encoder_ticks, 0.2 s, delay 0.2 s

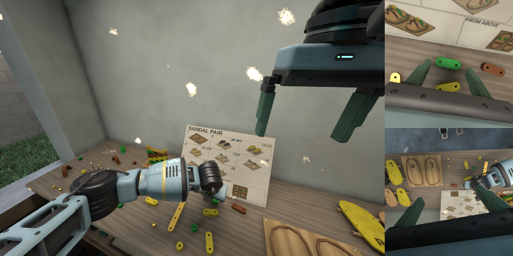R joints 148 28 -78 91 -57 115 -107, 412 -129 451, 0 0 -100, 0 100 0, 110. L joints 99 12 -87 85 -125 77 60, 576 -7 45, 38 -8 -92, -25 -97 -1, 74. Torso joints 426. Base. Camera 194 15 547, 89 15 -43, 16 -99 0
3732,2366,1164,3079,1399,3358,836,110,3177,2189,1058,3017,627,2928,2734,74,426,0,0,2048

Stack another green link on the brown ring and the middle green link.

3732,2366,1164,3079,1400,3358,836,110,3156,2175,1048,2970,612,2895,2715,74,426,0,0,2048
